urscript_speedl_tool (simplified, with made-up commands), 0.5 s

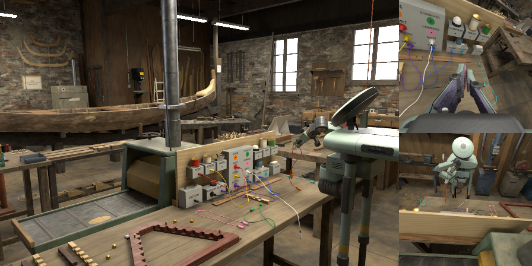R 591 369 1820, -24 58 78, 78 -36 51, 2. Base. Camera 698, 0 16 99, 100 2 0

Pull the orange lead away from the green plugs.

speedl(in_tool([-0.123, -0.284, 0.007, 0.67, -0.46, 0.20]), a=5)
rq_move(255)
set_base([0.000, 0.000, 0.000])
